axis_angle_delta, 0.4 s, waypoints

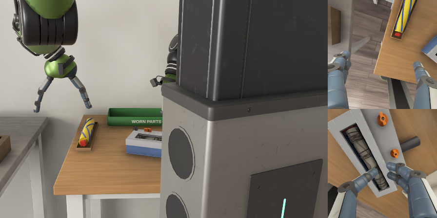R 492 -191 110, 4 -6 -100, 53 -84 7, 18, tips 0 -18 146, 12 17 147, -12 17 147. L 569 141 170, 0 0 -100, -18 -98 0, 126, tips 0 75 145, 12 -74 147, -12 -74 147. Base. Camera -463 321 474, 85 -43 -29, -44 -90 3

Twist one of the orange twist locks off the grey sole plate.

right position: 0.0 0.0 0.0; gripper: 1.8; thumb: 0.0 0.0 0.0; index: 0.0 0.0 0.0; middle: 0.0 0.0 0.0
left position: 0.0 0.0 0.0
base: 2.9 -8.7 12.1
